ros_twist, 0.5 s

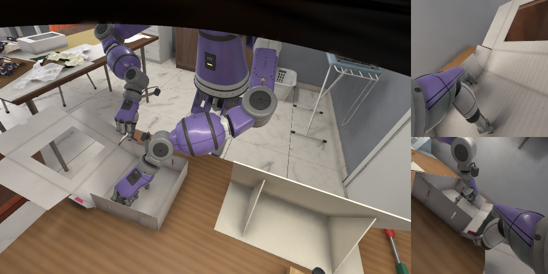R 428 -99 74, 22 8 -97, 90 37 23, 0, tips 16 36 124, 17 50 125, 6 45 66, -10 42 59. L 581 58 12, -3 -10 -99, -97 23 1, 69, tips 14 10 122, 15 -105 123, 6 -43 74, -10 -40 66. Base. Camera 797 402 607, -67 -34 -66, -52 85 10

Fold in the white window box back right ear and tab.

right_twist: {linear: {x: 0.004, y: -0.019, z: -0.011}, angular: {x: 0.16, y: -0.01, z: -0.12}}
right_gripper: {position: 0.000}
right_thumb: {thumb_x: 0.000, thumb_y: 0.000, thumb_z: 0.000}
right_index: {index_x: 0.000, index_y: 0.000, index_z: 0.000}
right_middle: {middle_x: 0.000, middle_y: 0.000, middle_z: 0.000}
right_ring: {ring_x: 0.000, ring_y: 0.000, ring_z: 0.000}
left_twist: {linear: {x: 0.000, y: 0.000, z: 0.000}, angular: {x: 0.00, y: 0.00, z: 0.00}}
left_gripper: {position: 0.053}
left_thumb: {thumb_x: 0.000, thumb_y: 0.000, thumb_z: 0.000}
left_index: {index_x: 0.000, index_y: 0.016, index_z: 0.005}
left_middle: {middle_x: 0.000, middle_y: 0.000, middle_z: 0.000}
left_ring: {ring_x: 0.000, ring_y: 0.000, ring_z: 0.000}
cmd_vel: {linear: {x: 0.000, y: 0.000}, angular: {z: 0.000}}
